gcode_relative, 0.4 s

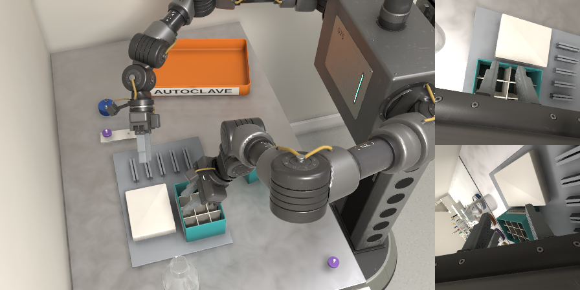R 662 7 144, 10 74 -66, -19 -64 -75, 56. L 575 156 134, 56 -9 -82, -1 -99 10, 28. Camera 657 810 1174, -15 -61 -78, -97 23 0

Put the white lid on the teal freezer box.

T1 G91 G1 X7.1 Y20.3 Z-36.5 A-14.7 B-8.6 C11.6 S56.5
T2 G91 G1 X74.3 Y3.4 Z-23.9 A-14.0 B13.4 C-9.4 S28.0
